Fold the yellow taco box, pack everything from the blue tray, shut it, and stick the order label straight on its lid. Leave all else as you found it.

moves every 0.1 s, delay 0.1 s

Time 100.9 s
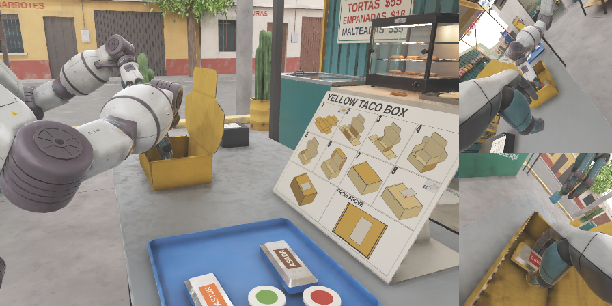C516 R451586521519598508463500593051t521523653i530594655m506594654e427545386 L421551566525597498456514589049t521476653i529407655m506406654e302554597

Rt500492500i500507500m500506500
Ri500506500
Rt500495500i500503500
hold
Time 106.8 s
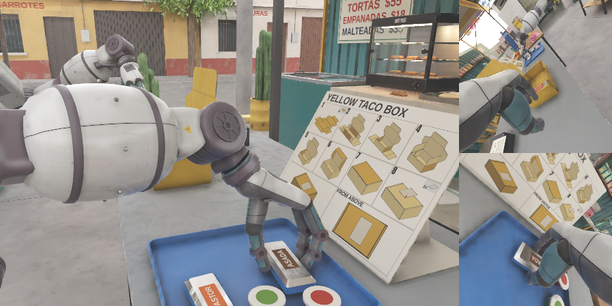C516 R522587384506598480596500527048t521523654i530592655m506592655e402517321 L421551566525597498456514589049t521476653i529407655m506406654e302554597

Rt501511498i500494499m500499499
R500499500t501515497i500491498m500496498
R500490500m500496499
R500480500t501516497i500488498m500493499
R500469500
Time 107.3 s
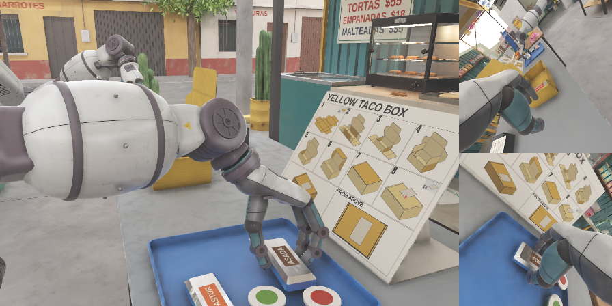C516 R522584384506598480596500527047t522525653i530592654m506593654e402517321 L421551566525597498456514589049t521476653i529407655m506406654e302554597

R499462500
R499459500
R500462500e503483495
R500476499
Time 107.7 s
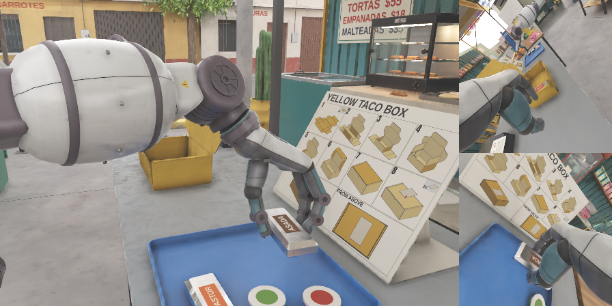C516 R522568384506598480596499527047t522524653i530591654m506592654e402511319 L421551566525597498456514589049t521476653i529407655m506406654e302554597

R500492500
hold
hold
hold
